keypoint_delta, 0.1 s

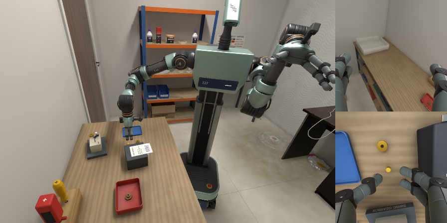R -198 642 762, -1 100 0, 21 0 -98, 28, tips 0 -23 146, 12 22 147, -12 22 147. L 341 117 409, -41 31 -86, -91 -12 39, 126, tips 0 75 145, 12 -74 147, -12 -74 147. Base. Camera 724, 3 52 86, 100 -5 0

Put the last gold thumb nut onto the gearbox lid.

R526518518495501492507500505t500500500i500500500m500499499 L500500500500500500500500500 B500500500
